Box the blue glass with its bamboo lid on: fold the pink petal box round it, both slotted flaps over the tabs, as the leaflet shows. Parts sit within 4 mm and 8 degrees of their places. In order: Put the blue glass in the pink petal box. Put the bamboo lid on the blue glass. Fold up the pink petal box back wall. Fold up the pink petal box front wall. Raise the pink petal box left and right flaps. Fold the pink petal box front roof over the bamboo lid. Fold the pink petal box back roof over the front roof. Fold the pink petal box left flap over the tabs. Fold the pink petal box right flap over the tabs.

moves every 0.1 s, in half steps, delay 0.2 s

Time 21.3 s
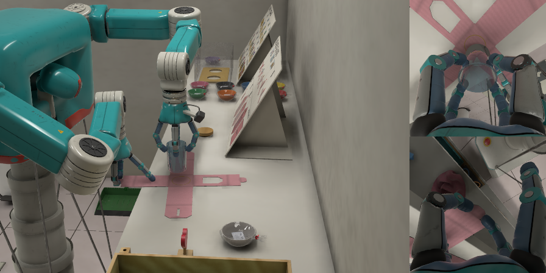C524 R440670556502600500500500600020t500483612i576500622m500516612r412500615e438622484 L480646556500600500500500400046t500530623i530500623m500470623r470500623e484581627

L511530501
L510532503
R496502501 L506522501
L502516499
L498514501
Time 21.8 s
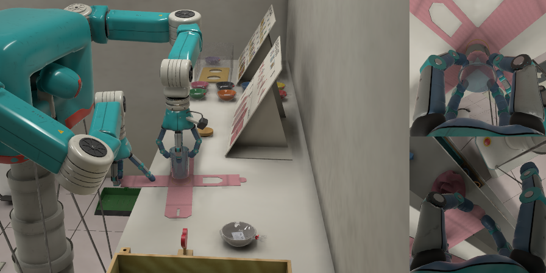C524 R440670556502600500500500600020t500483612i576500622m500516612r412500615e438622484 L482651557500600500501500400046t500530623i530500623m500470623r470500623e484584627

L498508501
hold
Lm500507498
Lt500495499
Lt500497499i495500499m500505499r505500499
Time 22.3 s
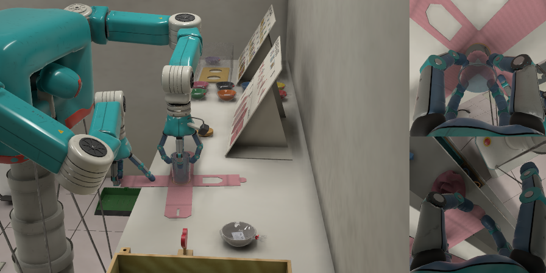C524 R440670556502600500500500600020t500483612i576500622m500516612r412500615e438622484 L482654556500600500501500400046t500530623i530500623m500470623r470500623e484586626

Lt500499500i498500500m500502500r502500500
Lt500501500i501500500m500499500r499500500
Lt500502500i502500500m500498500r498500500
Lt500504500i503500500m500497500r497500500
Lt500505500i504500500m500496500r496500500
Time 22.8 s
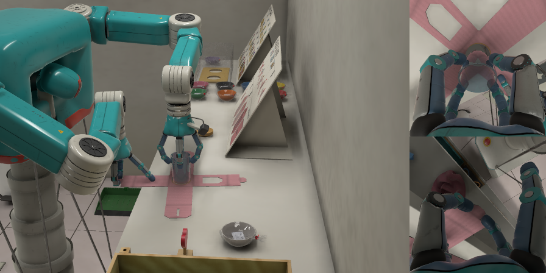C524 R440670556502600500500500600020t500483612i576500622m500516612r412500615e438622484 L482654556500600500501500400048t500530623i530500623m500469623r469500623e484586626

Lt500509500i509500500m500491500r491500500
Li508500500
Lt500505500i506500500m500494500r494500500
hold
Li502500500
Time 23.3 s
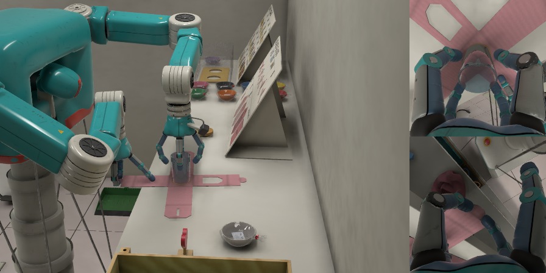C524 R440670556502600500500500600020t500483612i576500622m500516612r412500615e438622484 L482655556500600500501500400064t500539623i538500623m500461623r462500623e484586626

Lr499500500
hold
hold
L498468501t500506500i506500500m500493500r493500500
L498438504
L502416522500504500500t500505500i505500500m500495500r495500500
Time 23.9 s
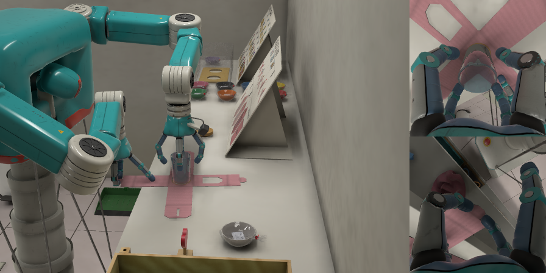C524 R440670556502600500500500600020t500483612i576500622m500516612r412500615e438622484 L482654556500600500501500400069t500541623i541500623m500459623r459500623e484586626

L507414545502512499500
L515442577500522500500
L522476602500528500500
L526494617501530502500
L526496617501532502500
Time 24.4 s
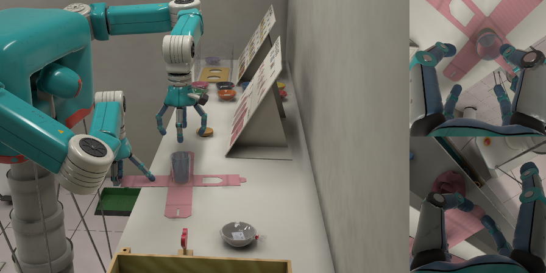C524 R440670556502600500500500600020t500483612i576500622m500516612r412500615e438622484 L484637566500600500492500400081t500547623i547500623m500453623r453500623e484575637

L524498618501532502500
L524498618500530500500e462486604
L525498615500530500500
L525498615500532500500
L525502615500532500500
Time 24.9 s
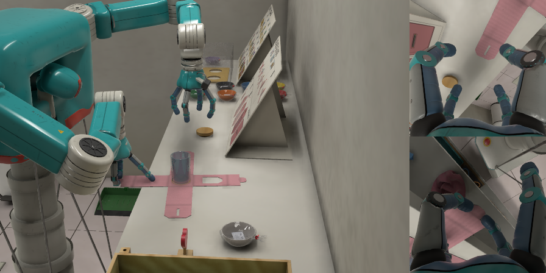C524 R440670556502600500500500600020t500483612i576500622m500516612r412500615e438622484 L490636598500600500464500407081t500547623i547500623m500453623r453500623e478573668

L525510613500532500500
L521538595502532499500
L517566573502528499500
L511570550501522502500
L508554532500514500500
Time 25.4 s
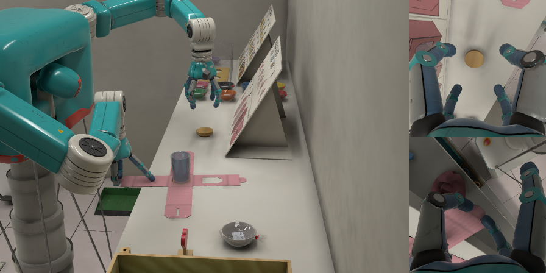C524 R440670556502600500500500600020t500483612i576500622m500516612r412500615e438622484 L496640627501600500438500421081t500547623i547500623m500453623r453500623e463572689

L502528516500508500500
hold
L499498498
hold
hold
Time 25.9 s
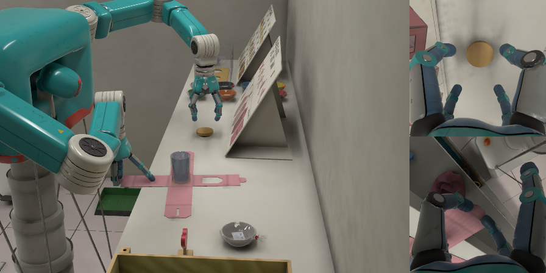C524 R440670556502600500500500600020t500483612i576500622m500516612r412500615e438622484 L498652636500600500429500430081t500547623i547500623m500453623r453500623e461576692

hold
hold
L500496497
hold
L500498500
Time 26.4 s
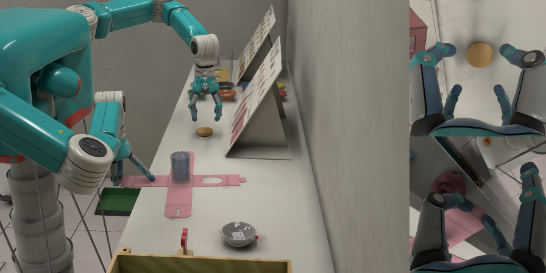C524 R440670556502600500500500600020t500483612i576500622m500516612r412500615e438622484 L498652635500600500429500430081t500547623i547500623m500453623r453500623e461577692

hold
L498498501
L497508502t500495500i495500500m500505500r505500500
L494526502
L494540502t500495500i495500500m500505500r505500500e506512498
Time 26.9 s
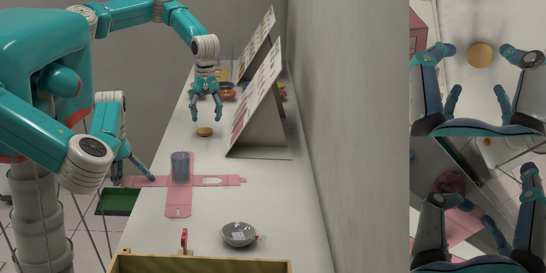C524 R440670556502600500500500600020t500483612i576500622m500516612r412500615e438622484 L498652635500600500429500430081t500547623i547500623m500453623r453500623e461577692

L494546502i495500500m500504500r505500500
L496542501t500489498i485500497m500515497r515500497
L497536502t500496499i495500499m500505499r505500499
L498524501t500501500i503500500m500498500r497500500
L500510500t500505501
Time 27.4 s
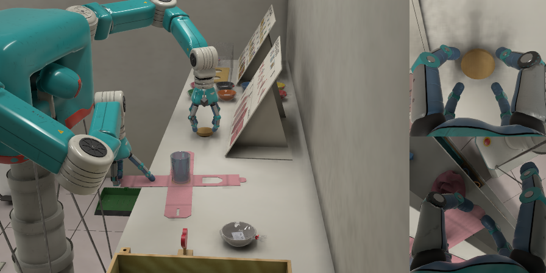C524 R440670556502600500500500600020t500483612i576500622m500516612r412500615e438622484 L497663636500600500429500430064t500539623i538500623m500462623r462500623e462581691

Li505500501r495500501
hold
hold
Lt500495500i495500500m500505500r505500500
Li490500500r510500500
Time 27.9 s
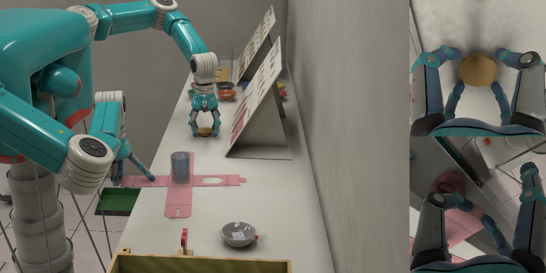C524 R440670556502600500500500600020t500483612i576500622m500516612r412500615e438622484 L497666636500600500429500430067t500540623i541500623m500460623r459500623e462582691

Lt500495500i495500500r505500500
Lt500495500i495500500m500505500r505500500
Lt500495500i497500500r504500500
Lt500499500i498500500m500501500r502500500
Lt500489497i484500495m500515496r516500495
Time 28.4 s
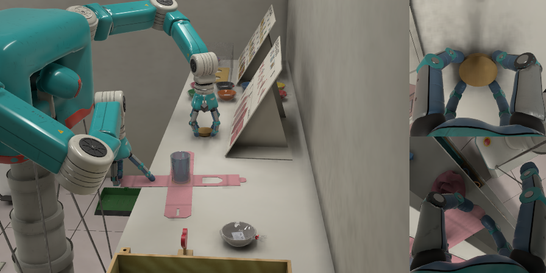C524 R440670556502600500500500600020t500483612i576500622m500516612r412500615e438622484 L497666636500600500429500430056t500535623i534500623m500465623r466500623e462582691

Lt500481492i472500488m500527489r527500488
Lt500480492i472500487m500527488r528500487
Lt500485494i477500491m500522491r523500491
Lt500488496i481500493m500518494r519500493
Lt500489497i483500495m500516495r517500495
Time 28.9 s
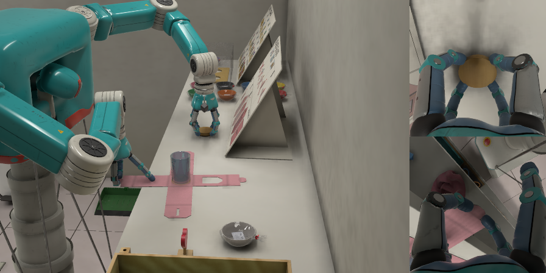C524 R440670556502600500500500600020t500483612i576500622m500516612r412500615e438622484 L497666636500600500429500430047t500530622i530500622m500470622r470500622e462582691

Lt500490497i484500495m500514495r516500495
L498482497500496500500t500491497i486500496m500513496r514500496
L497456492500490500500t500492498i487500496m500512497r513500496
L496426488500484500500t500493498m500511497r512500497
L495402484502480499500i488500497m500510497
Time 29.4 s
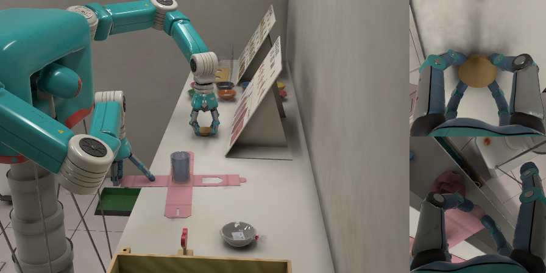C524 R440670556502600500500500600020t500483612i576500622m500516612r412500615e438622484 L497665636500600500430500429048t500530623i531500623m500469622r470500623e462582691

L492396471502476499500t500493498i489500497r511500497
L488404449500472500500t500494498m500509497
L482428425500470500500i490500497m500509498r510500497
Ri501500499m500479483 L477460403500472500500m500508498e549490439
L476484392500474500500m500509498
